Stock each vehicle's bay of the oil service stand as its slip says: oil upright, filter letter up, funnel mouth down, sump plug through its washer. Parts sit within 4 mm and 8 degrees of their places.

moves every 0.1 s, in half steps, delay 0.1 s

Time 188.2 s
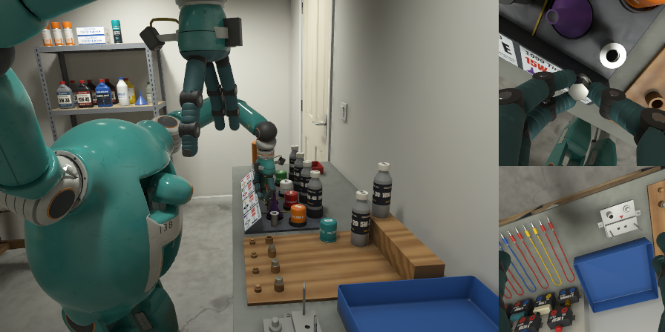C517 R487521356499600501521499598126t500425646i512574647m488574647e419491352 L509612529495600508552509415009t500513645i512487647m488488646e470536583

L487492608502488501500
L486492606502488501500
L488492604502488501500
L488492607502488501500
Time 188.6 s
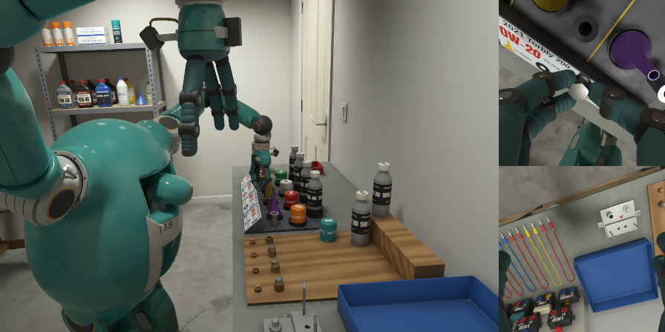C517 R487521356499600501521499598126t500425646i512574647m488574647e419491352 L506611551495600507559509420009t500513645i512487647m488488646e452528588

L488494607500488500500e447484504
L491492606501488498500
L495492607501488498500
L497492608502488501500
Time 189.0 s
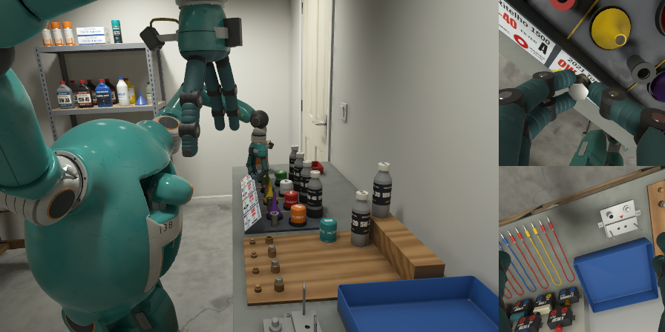C517 R487521356499600501521499598126t500425646i512574647m488574647e419491352 L504609574495600506566508425009t500513645i512487647m488488646e441524589

L501492605502490501500
L504492605502490501500
L511494605500488500500
L519498603500488500500
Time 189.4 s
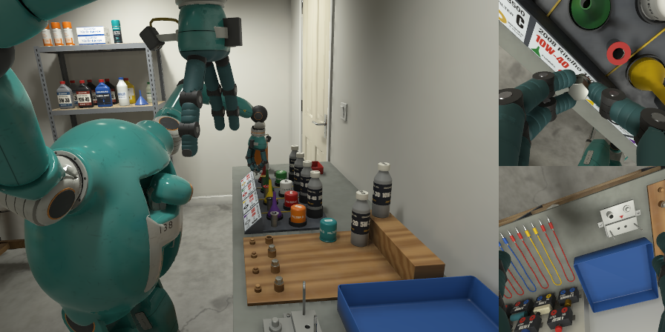C517 R487521356500600501521499598126t500425646i512574647m488574647e419491352 L504607597493600506572509431009t500513645i512487647m488488646e439523588

L526508600503488499500
L532520594503490499500
L532532576
L523542546500498500500
